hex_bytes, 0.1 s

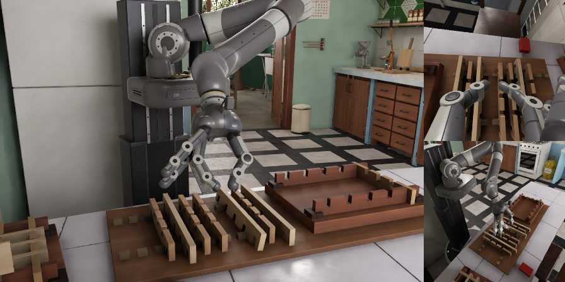R 24 294 773, 11 78 -62, -96 -7 -26, 16, tips 0 -21 176, 30 125 157, 0 18 178, -30 121 160. Base. Camera 415, 0 26 97, 100 0 0

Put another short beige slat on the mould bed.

7F991D817800800800E6A800800800800800800800800800800800800800800800
